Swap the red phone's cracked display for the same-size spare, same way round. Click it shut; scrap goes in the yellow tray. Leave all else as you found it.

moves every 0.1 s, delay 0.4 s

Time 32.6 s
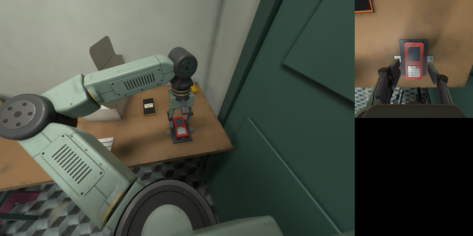C547 R501594334500600500598500518066e422549292

R500496500
hold
hold
R500500500
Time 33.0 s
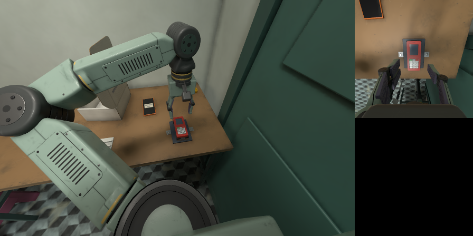C547 R501584334500600500598500518066e424545292

hold
hold
hold
hold
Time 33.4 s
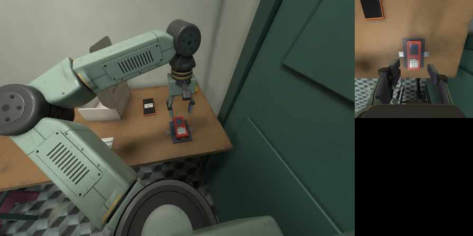C547 R501584334500600500598500518066e424545292

hold
hold
hold
hold
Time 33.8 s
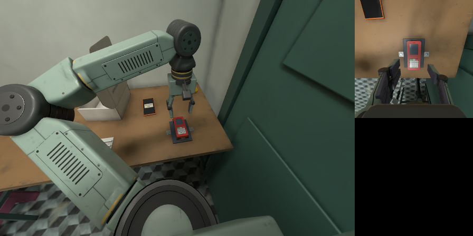C547 R501584334500600500598500518066e424545292

done
